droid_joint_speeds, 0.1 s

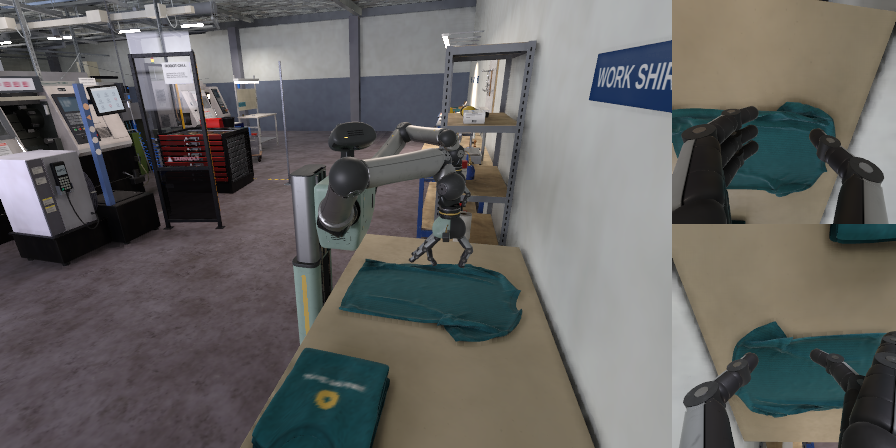R joints 156 50 -134 115 -84 37 -37, 447 -320 317, 4 1 -100, -100 1 -4, 60, tips 0 -39 145, 23 103 129, 0 38 146, -23 100 131. L joints 150 51 -131 114 -82 32 -37, 469 319 294, 7 -1 -100, 100 0 7, 59, tips 0 39 145, 23 -37 147, 0 -38 146, -23 -38 147. Torso joints 682. Base. Camera 425 -1321 822, -29 89 -36, 95 29 -3

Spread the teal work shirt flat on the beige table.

[0.00, 0.00, 0.00, 0.00, 0.00, 0.00, 0.00, 0.52, 0.000, 0.000, 0.000, 0.000, 0.000, 0.000, 0.000, 0.000, 0.000, 0.000, 0.000, 0.000, 0.00, 0.00, 0.00, 0.00, 0.00, 0.00, 0.00, 0.41, 0.000, 0.080, 0.020, 0.000, -0.110, 0.010, 0.000, -0.090, 0.020, 0.000, -0.110, 0.000, 0.000, 0.000, 0.000, 0.00]
